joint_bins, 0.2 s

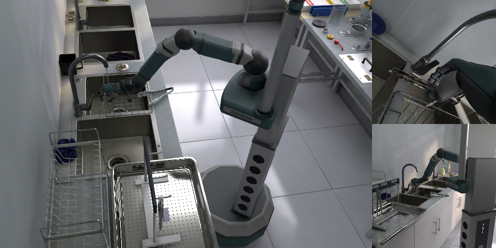R joints -19 71 77 -28 -5, 754 248 83, 39 7 -92, 85 36 39, 19, tips 16 27 125, 24 60 126, 7 62 126. Torso joints 772. Base. Camera -214 1374 1376, 28 -65 -71, -89 -45 7

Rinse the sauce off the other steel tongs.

128 125 132 125 119 10 128 128 128 128 128 128 128 128 128 128 128 128 128
